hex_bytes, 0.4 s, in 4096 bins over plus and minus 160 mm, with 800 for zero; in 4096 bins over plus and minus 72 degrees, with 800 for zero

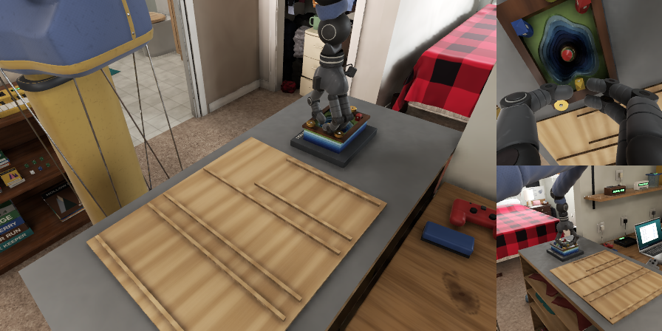R 206 495 785, 3 100 -5, 42 -6 -91, 19, tips 0 -22 158, 15 20 160, -15 19 160. Camera 1438, -2 63 78, 100 4 0

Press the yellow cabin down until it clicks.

80380B740800800800E04800800800800800800800800800
